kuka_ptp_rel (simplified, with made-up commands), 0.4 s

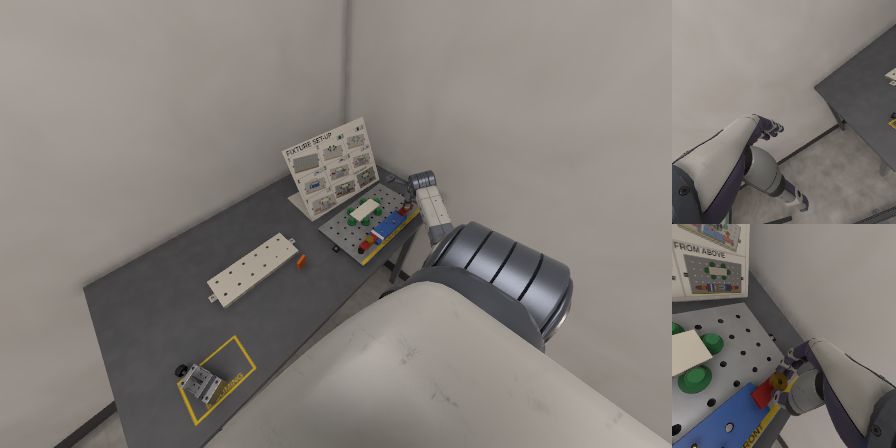R joints -5 33 41 80 11 -65 30, 359 -722 70, 1 0 -100, 40 -92 0, 21, tips 15 28 124, 23 65 125, 6 63 126, -9 41 57, -21 41 52. L joints -33 71 82 117 89 -103 9, 331 511 484, 0 0 -100, -100 0 0, 96, tips 15 12 123, 21 -106 124, 4 -106 125, -13 -107 122, -28 -104 102. Torso joints 874. Base. Head -45 50. Camera 103 -54 721, 46 -45 -77, -71 -71 0

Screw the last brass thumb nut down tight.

R: PTP_REL {A1 19.36, A2 -3.37, A3 -1.70, A4 -13.76, A5 -30.61, A6 -18.90, A7 38.12}
R: GRIP(6.1)
R: SET_ring({ring_x -0.9, ring_y 0.7, ring_z -0.4})
R: SET_little({little_x -0.7, little_y 2.1, little_z -1.7})
L: PTP_REL {A1 0.03, A2 0.00, A3 0.08, A4 0.13, A5 0.04, A6 -0.08, A7 0.12}
